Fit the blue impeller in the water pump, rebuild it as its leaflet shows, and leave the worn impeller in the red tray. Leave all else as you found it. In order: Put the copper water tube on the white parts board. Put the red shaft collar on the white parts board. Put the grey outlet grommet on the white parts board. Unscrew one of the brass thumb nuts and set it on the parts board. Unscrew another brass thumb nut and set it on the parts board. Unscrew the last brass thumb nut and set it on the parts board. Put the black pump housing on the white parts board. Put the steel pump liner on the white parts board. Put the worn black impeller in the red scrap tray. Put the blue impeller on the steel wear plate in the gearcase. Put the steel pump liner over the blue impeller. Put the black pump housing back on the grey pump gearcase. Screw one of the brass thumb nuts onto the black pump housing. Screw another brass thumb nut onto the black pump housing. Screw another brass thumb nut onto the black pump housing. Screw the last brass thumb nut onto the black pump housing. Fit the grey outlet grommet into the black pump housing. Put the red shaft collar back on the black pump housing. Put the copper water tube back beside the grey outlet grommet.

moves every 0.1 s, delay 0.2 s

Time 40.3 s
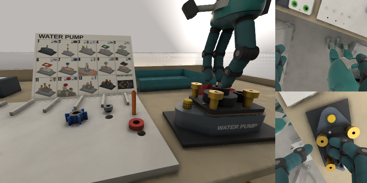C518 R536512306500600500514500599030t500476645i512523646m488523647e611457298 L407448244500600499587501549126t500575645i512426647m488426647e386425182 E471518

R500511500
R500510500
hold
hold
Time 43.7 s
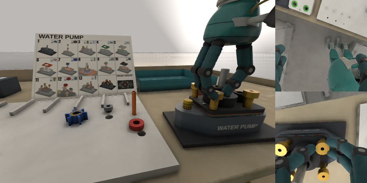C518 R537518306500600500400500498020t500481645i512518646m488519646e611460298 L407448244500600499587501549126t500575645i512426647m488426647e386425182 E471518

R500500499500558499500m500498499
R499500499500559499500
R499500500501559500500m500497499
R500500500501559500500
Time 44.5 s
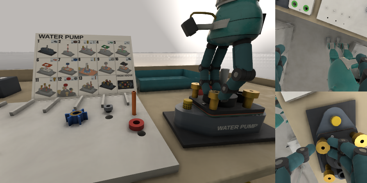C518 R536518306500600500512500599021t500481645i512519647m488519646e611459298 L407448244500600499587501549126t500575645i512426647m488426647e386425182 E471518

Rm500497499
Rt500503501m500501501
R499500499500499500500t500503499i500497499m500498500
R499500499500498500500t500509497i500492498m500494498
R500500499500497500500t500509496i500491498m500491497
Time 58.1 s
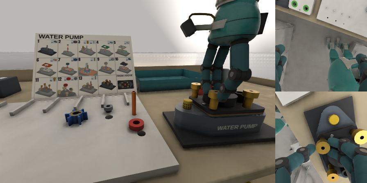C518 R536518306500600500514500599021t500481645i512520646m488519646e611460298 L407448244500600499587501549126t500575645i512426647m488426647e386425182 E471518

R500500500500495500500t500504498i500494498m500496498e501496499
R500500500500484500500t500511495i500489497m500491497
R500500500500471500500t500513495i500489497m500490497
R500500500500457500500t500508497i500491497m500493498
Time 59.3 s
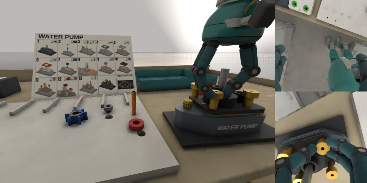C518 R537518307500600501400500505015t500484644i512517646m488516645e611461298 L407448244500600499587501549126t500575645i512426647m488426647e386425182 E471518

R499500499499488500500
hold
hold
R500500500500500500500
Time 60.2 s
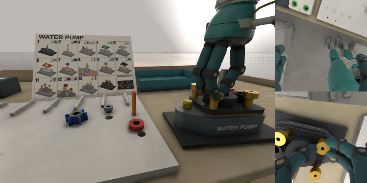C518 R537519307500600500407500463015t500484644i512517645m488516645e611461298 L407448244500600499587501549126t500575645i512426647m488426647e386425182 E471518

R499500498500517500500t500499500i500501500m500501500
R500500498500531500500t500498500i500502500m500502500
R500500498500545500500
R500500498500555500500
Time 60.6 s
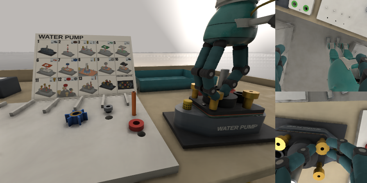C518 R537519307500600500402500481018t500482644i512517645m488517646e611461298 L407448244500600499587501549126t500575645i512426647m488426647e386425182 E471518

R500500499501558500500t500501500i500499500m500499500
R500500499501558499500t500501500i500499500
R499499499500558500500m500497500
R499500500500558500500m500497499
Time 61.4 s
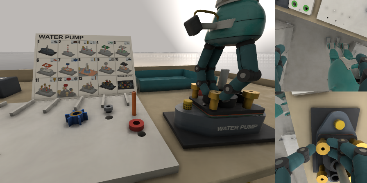C518 R536518306500600500503500600019t500482644i512518646m488519646e611460298 L407448244500600499587501549126t500575645i512426647m488426647e386425182 E471518

R500500499500502500500
Rm500496499
Rt500502501i500502501m500500501
R501500499500498500500t500501500i500499500m500498500
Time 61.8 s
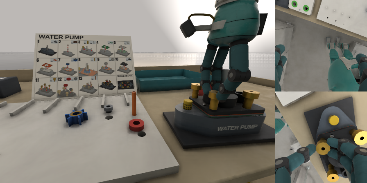C518 R536518306500600500514500599019t500482644i512519646m488519646e611460299 L407448244500600499587501549126t500575645i512426647m488426647e386425182 E471518

R501500499500497500500t500507497i500494498m500493498
R501500500500497500500t500513494i500488496m500488496e499496499
R501500500500495500500t500513495i500488496m500488496
R501500500500484500500t500513495i500488496m500488496
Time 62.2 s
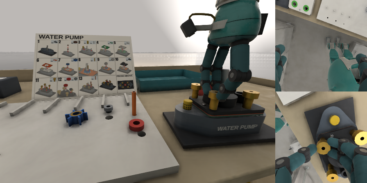C518 R536519306500600500511500599016t500485644i512518646m488518646e611460298 L407448244500600499587501549126t500575645i512426647m488426647e386425182 E471518

R501500499500471500500t500511496i500490497m500491497
R501500500500457500500t500509497i500491498m500492498
R501500500499446500500t500508497i500492498
R501500500499443501500t500510496i500491497m500491497
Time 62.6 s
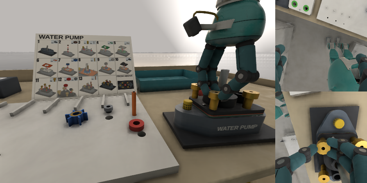C518 R536519306500600500479500598015t500485644i512518646m488517646e611460298 L407448244500600499587501549126t500575645i512426647m488426647e386425182 E471518

R500500500499442501500t500511495i500489496m500489496
R500500500500441500500t500513494i500488496m500488495
R499500500500442500500
R499500500499442500500i500490496m500489496
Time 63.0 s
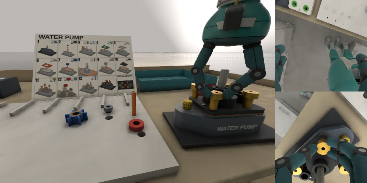C518 R537519306500600500407500537015t500485644i512517646m488517646e611461298 L407448244500600499587501549126t500575645i512426647m488426647e386425182 E471518

R499500500499445500500e501498500
R499500499500466500500
R499500498500488500500
hold
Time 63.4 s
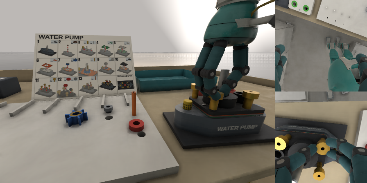C518 R537519307500600500405500468015t500485644i512516645m488516646e611461298 L407448244500600499587501549126t500575645i512426647m488426647e386425182 E471518

hold
R500500500500500500500
hold
hold
hold
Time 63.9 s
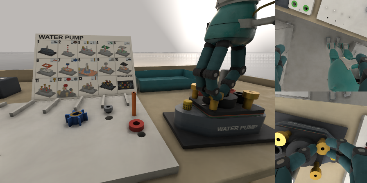C518 R540517306500600500407500464015t500485644i512516645m488516646e614459297 L410447244500600499588501548126t500575645i512426647m488426647e388423182 E471518

R500500500
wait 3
Ri500491497
R500500499500501500500t500506498i500496499m500495499
R499500498500504500500t500499500i500501500m500501500
R499500498500517500500t500498500i500502500m500501500
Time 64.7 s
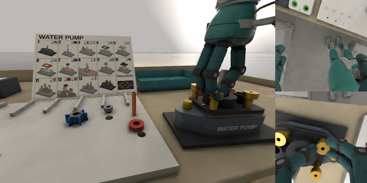C518 R540517307500600500406500465015t500485644i512517646m488517646e614459297 L410447244500600499588501548126t500575645i512426647m488426647e389423182 E471518

R500500498500531500500m500502500
R500500498500544500500
R500500499500554500500
R500500499500558500500i500499500
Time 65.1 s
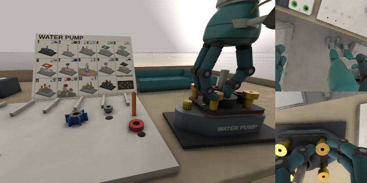C518 R540517306500600500400500508020t500482644i512518646m488520646e614459297 L410447244500600499588501548126t500575645i512426647m488426647e389423182 E471518

R500500499501558500500m500498499
R499500499501558500500
R499500500500559500500m500497499
R499501500500559500500
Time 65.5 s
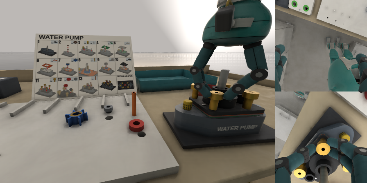C518 R540517305500600501434499575020t500482644i512518646m488520646e614458297 L410447244500600499588501548126t500575645i512426647m488426647e389423182 E471518

R499501500500555499500m500497499
R500500499500533500500
R501500499500511500500i500499499m500497499
hold
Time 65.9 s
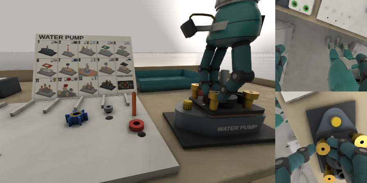C518 R539517306500600500510500600019t500482644i512518646m488519646e614459298 L410447244500600499588501548126t500575645i512426647m488426647e389423182 E471518

hold
hold
R501500499500499500500t500501501i500502501m500501501
R501499499500498500500t500501500i500500501m500499500
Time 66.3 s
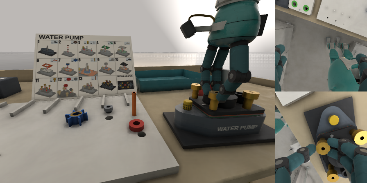C518 R539517306500600500514500599019t500482644i512519645m488519646e614458298 L410447244500600499588501548126t500575645i512426647m488426647e389423182 E471518

R500499499500497500500t500507498i500494499m500494499
R500500500500494500500t500513494i500488496m500489496e501496499
R500500500500483500500t500513495i500488496m500489496
R501500500500471500500t500511496m500490497
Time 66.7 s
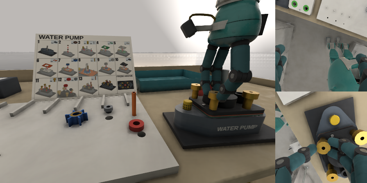C518 R539517305500600500511500599017t500485644i512520646m488518646e614458298 L410447244500600499588501548126t500575645i512426647m488426647e389423182 E471518

R501500500500457500500t500508497i500492498m500493498
R501500500499447500500
R500500500499443500500
R500500500499442501500t500510496i500491497m500491497
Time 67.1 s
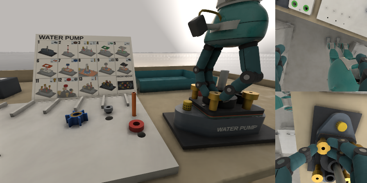C518 R540517306500600500450500587015t500485644i512518646m488517646e614458297 L410447244500600499588501548126t500575645i512426647m488426647e389423182 E471518

R500500500499441501500t500511496i500490497m500490497
R499500500500442500500t500513494i500489496m500489496
R499500500500441500500
R499500499499445500500
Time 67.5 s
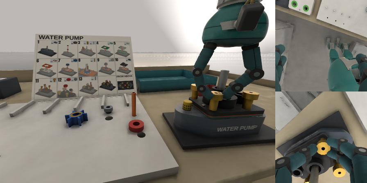C518 R540517306500600500404500527015t500485644i512517646m488517646e615459297 L410447244500600499588501548126t500575645i512426647m488426647e389423182 E471518

R499500499499466500500e499500501
R499500498500488500500
R499500498500498500500
hold
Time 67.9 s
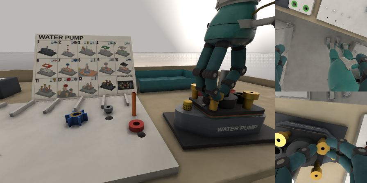C518 R540517306500600501407500464015t500485644i512517646m488516645e614459297 L410447244500600499588501548126t500575645i512426647m488426647e389423182 E471518

R500500499500500500500
hold
hold
hold
R500500500500500500500
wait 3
Ri500491497
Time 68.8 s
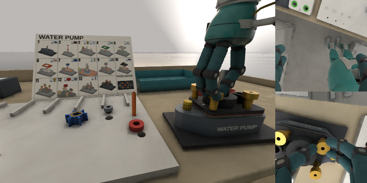C518 R540517307500600501407500463015t500485644i512517646m488516645e614459297 L410447244500600499588501548126t500575645i512426647m488426647e389423182 E471518

R500500499500502500500t500506498i500496499m500495499
R499500498499505500500t500499500i500501500m500501500
R499500497499517500500t500498500i500502500m500502500
R500500498500532500500
R500500498500545500500
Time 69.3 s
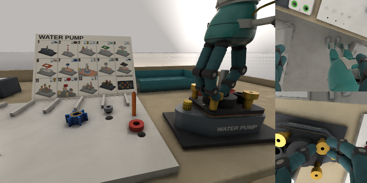C518 R540517306500600500403500475019t500482645i512518646m488518646e614459297 L410447244500600499588501548126t500575645i512426647m488426647e389423182 E471518

R500500499500553500500
R500500499501557500500i500499500
R500500499501559499500m500497499
R499500499500559500500
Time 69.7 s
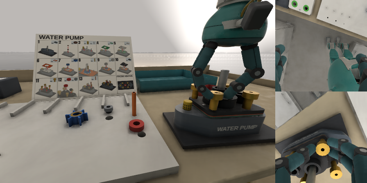C518 R540517306500600500413500549020t500482644i512519646m488520646e615459297 L410447244500600499588501548126t500575645i512426647m488426647e389423182 E471518

R499500500500558500500
R500500500500559500500m500496499
R499500499500554500500
R500500499500534500500
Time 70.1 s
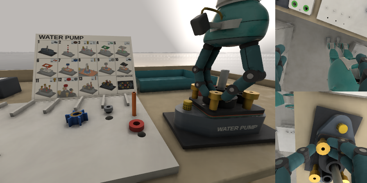C518 R539517305500600500473500596019t500482644i512518646m488519646e614459297 L410447244500600499588501548126t500575645i512426647m488426647e389423182 E471518

R500500499500512500500m500497499
Ri500499499
hold
Rt500501501i500501500m500501500
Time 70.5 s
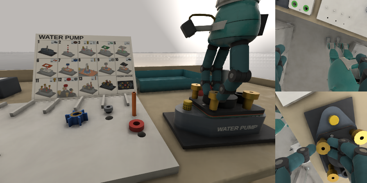C518 R539517305500600500514500599020t500482644i512520646m488519646e614458297 L410447244500600499588501548126t500575645i512426647m488426647e389423182 E471518

R501500499500499499500t500501500i500498500m500499500
R501500499500498499500t500507498i500493499m500494499
R500501500500497500500t500513494i500487496m500489496
R500501500500494500500t500511495i500488496m500490497e501496499
R501500500500484500500t500512495i500488496m500490497
R501500500500471500500
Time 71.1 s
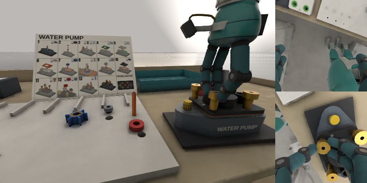C518 R539517305500600500512500599017t500485644i512519646m488518645e614459298 L410447244500600499588501548126t500575645i512426647m488426647e389423182 E471518

R501500500499457500500t500513495i500487496m500490497
R501500500499447500500
R500500500499443501500
R500500500499442501500
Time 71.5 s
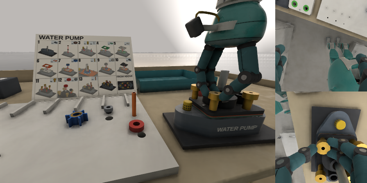C518 R540517306500600500469500595016t500485644i512519646m488517645e614458297 L410447244500600499588501548126t500575645i512426647m488426647e389423182 E471518

R500500500500442500500
R500500500500441500500
R499500500499441500500
R499500499499446500500
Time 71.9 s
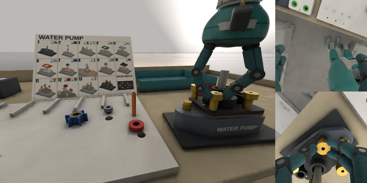C518 R540517306500600500408500538015t500485644i512518646m488517645e614459297 L410447244500600499588501548126t500575645i512426647m488426647e389423182 E471518

R499500499499465500500
hold
R499500498500498500500
hold
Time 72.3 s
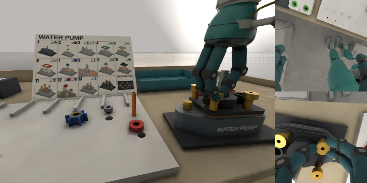C518 R540517306500600500407500465015t500485644i512517646m488516645e614460297 L410447244500600499588501548126t500575645i512426647m488426647e389423182 E471518

R500500500
hold
hold
hold
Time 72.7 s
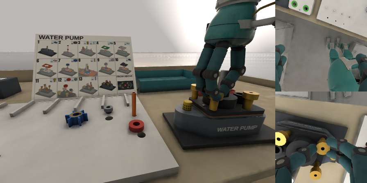C518 R540517307500600500407500464015t500485644i512517646m488516645e614460297 L410447244500600499588501548126t500575645i512426647m488426647e389423182 E471518

R500500498500501500500t500512495i500491497m500492497
R499500498500504500500t500505498i500496499m500497499
R499500497500517500500t500499500i500501500m500501500
R500500497500532500500t500498500i500502500m500502500
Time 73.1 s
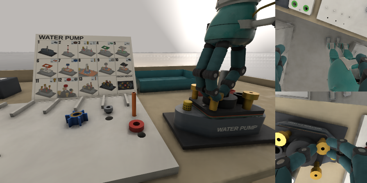C518 R540517307500600500406500466016t500484644i512517646m488517645e614460297 L410447244500600499588501548126t500575645i512426647m488426647e389423182 E471518

R500501498500545500500
R500500499500554500500
R500500499500557500500
R500500499501558500500
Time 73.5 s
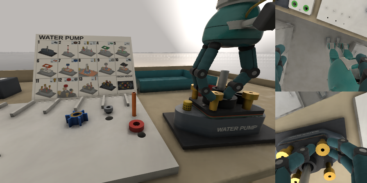C518 R540517306500600500402500519020t500482645i512519646m488520646e614460297 L410447244500600499588501548126t500575645i512426647m488426647e389423182 E471518

R499500499501559499500
R499500500500558499500m500497499
R499500500500558500500
R499500499501555500500
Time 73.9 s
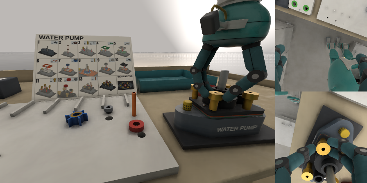C518 R539517305501600500462500593021t500482644i512519646m488520646e614460298 L410447244500600499588501548126t500575645i512426647m488426647e389423182 E471518

R500500499501533500500
R500500500500511500500i500499500
Rm500497500
hold
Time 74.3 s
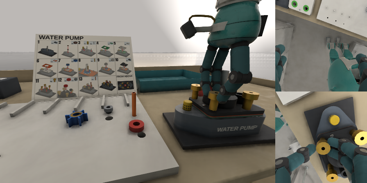C518 R539517305500600500513500599021t500482644i512520646m488520646e614460298 L410447244500600499588501548126t500575645i512426647m488426647e389423182 E471518

Rt500502501i500501500m500501501
R500500499500499500500t500501500i500498500m500499500
R500500499500498500500t500506498i500494499m500495499
R500500500500497500500t500510496i500491497m500492497
R500500500500495500500t500507497i500493498m500493498
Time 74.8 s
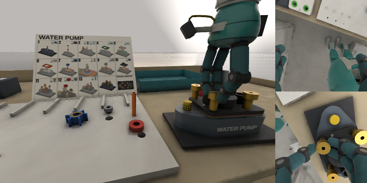C518 R539517305500600500513500599020t500483645i512520646m488520646e614460298 L410447244500600499588501548126t500575645i512426647m488426647e389423182 E471518

R500500500500484501500t500508497i500492497m500493498e501496498
R500500500500471501500
R500499500500457500500t500509497i500491498m500492498
R501499500499447500500t500510496i500491497m500491497
